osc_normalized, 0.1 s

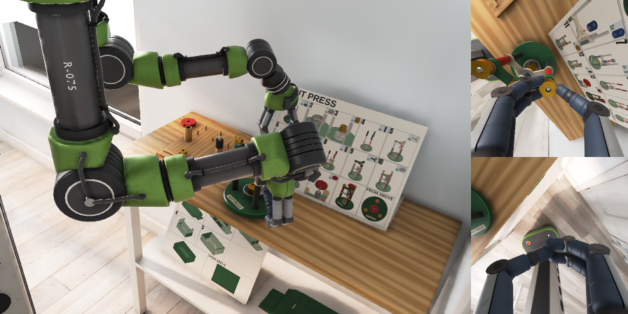R 422 -256 177, 0 0 -100, -28 -96 0, 0, tips 0 -4 128, 12 4 130, -12 5 130. L 613 -5 200, 1 0 -100, 97 -26 1, 17, tips 0 18 145, 12 -17 146, -12 -17 146. Base. Camera -32 -770 770, 47 69 -55, 85 -52 7

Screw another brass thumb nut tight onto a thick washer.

[0.000, 0.000, 0.000, 0.000, 0.000, 0.000, 1.00, 0.000, 0.000, 0.000, 0.000, 0.000, 0.000, 0.000, 0.000, 0.000, 0.000, 0.000, 0.000, 0.004, 0.004, 0.059, 0.96, 0.000, 0.042, 0.018, 0.000, -0.037, 0.015, 0.000, -0.028, 0.012, 0.000, 0.000, 0.000]
